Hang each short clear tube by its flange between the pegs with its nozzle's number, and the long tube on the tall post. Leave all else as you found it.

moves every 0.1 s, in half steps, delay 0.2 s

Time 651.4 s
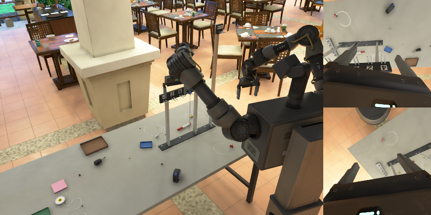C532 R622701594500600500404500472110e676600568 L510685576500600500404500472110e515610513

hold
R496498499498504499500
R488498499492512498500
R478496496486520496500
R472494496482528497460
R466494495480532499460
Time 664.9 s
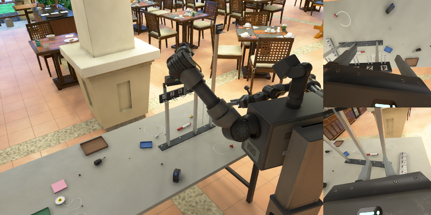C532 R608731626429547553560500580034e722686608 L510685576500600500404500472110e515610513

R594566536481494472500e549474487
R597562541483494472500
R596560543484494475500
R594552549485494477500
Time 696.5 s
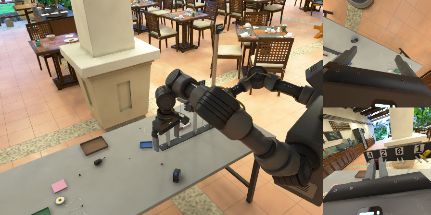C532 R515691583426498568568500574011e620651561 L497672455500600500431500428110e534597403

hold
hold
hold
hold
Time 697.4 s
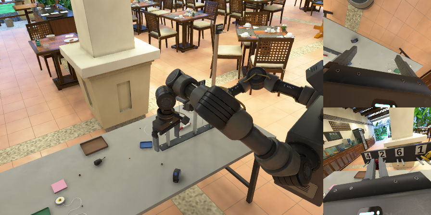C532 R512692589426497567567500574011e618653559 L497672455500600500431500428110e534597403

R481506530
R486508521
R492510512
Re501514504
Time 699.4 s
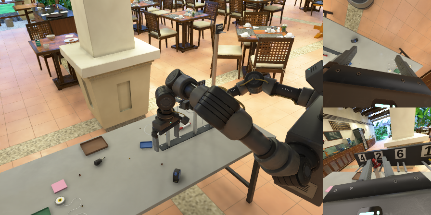C532 R510694593426497567567500574030e618656559 L497672455500600500431500428110e534597403

R532484443
R527486445
R521488454
R516490465
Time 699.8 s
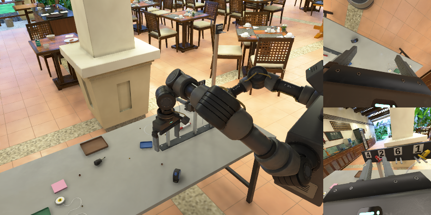C532 R517691582426497567567500574030e621651563 L497672455500600500431500428110e534597403

R509494482
R504498493
hold
R500500500
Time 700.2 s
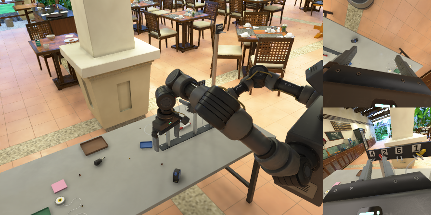C532 R519690578426497567567500574030e622651563 L497672455500600500431500428110e534597403

hold
hold
R502494501 L500494500
R500482500e500482500 L500482500e500482500
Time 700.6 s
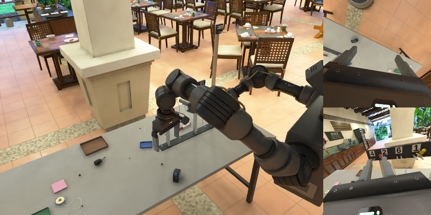C532 R519690578426497567567500574030e622651563 L497672455500600500431500428110e534597403

R500466500e498464499 L502466501e498466499
R500452500e498452499 L502452501e500452500
R502444499e501450502 L502444499e503450503
R502444499e503450503 L501444498e505450504
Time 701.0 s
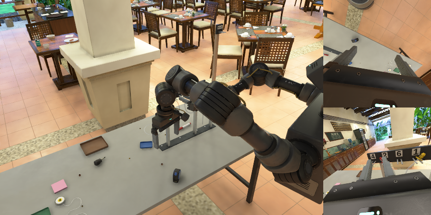C532 R519684578426497567567500574030e622645563 L497666455500600500431500428110e534592403

R502452501e502454501 L500452500e502454501
R500456500e500456500 L500456500e500456500
R498458499e500458500 L500460500e498458499
R498456499e500456500 L500458500e500456500
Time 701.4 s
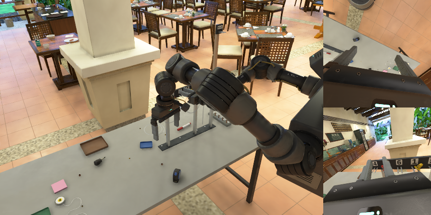C532 R519674578426497567567500574030e622638564 L497657455500600500431500428110e534584404

R500456500e500456500 L500456500e500456500
R502460501e498456499 L502458501e498458499
R502470501e497460497 L502468501e493462496
R500484500e497478497 L502484501
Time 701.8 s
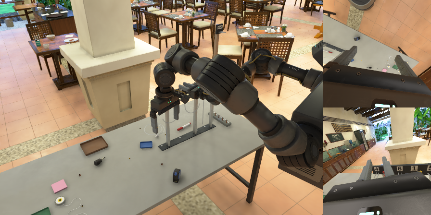C532 R519664578426497567567500574030e622627564 L497647455500600500431500428110e534573404

R500496500e498494499
Re500500500
hold
hold
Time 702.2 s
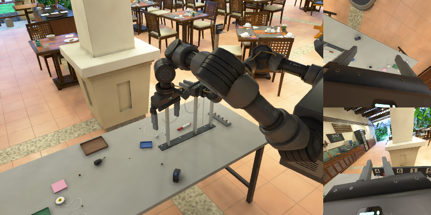C532 R519663578426497567567500574030e622624563 L497645455500600500431500428110e534570403

hold
B501500501
B506500503
B514500507
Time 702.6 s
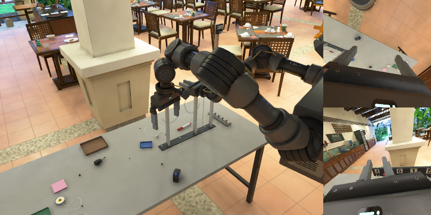C532 R519663578426497567567500574030e622624563 L497645455500600500431500428110e533570403

L495502503 B522500512
B530500516
B537501520
R493504502 B543501524
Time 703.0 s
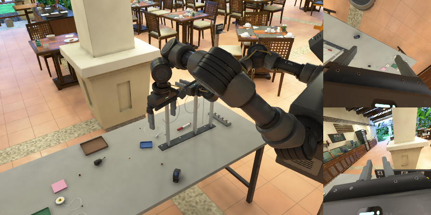C532 R509662579424497565565500576030e611624568 L491645456500600500433500426110e528570405

B549501526
L499500498 B554501527
B558502531
R498502501 B562502533
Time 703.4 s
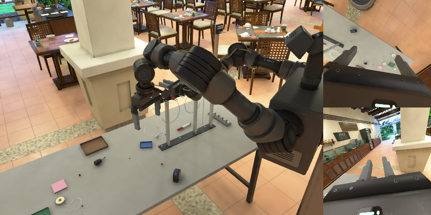C532 R483662581419497559559500581030e586624578 L474645457500600500439500421110e516570409

B564502532
B566502533
B566502535
R501498498 B567502535
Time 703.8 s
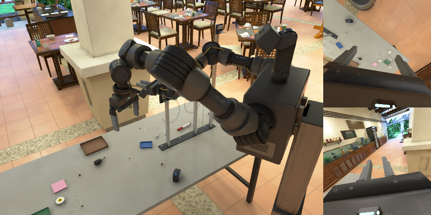C532 R449663581414497550550500586030e552624588 L452645456500600500447500415110e499570413

B566502534
L501500498 B563502533
B560502531
B557502530
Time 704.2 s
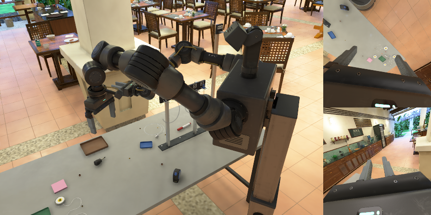C532 R413663577409497541541500591030e516624594 L430645453500600500457500410110e481570415

B552502527
B546501523
B540501519
B533501517
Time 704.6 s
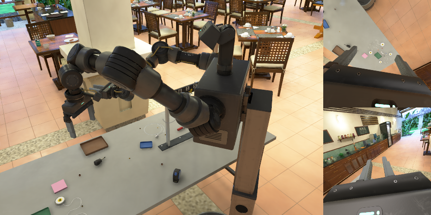C532 R386663570406497533533500594030e486624597 L412645449500600500464500407110e467570415

R508496502 L506496502 B526501514
B518501508
B511501505
hold
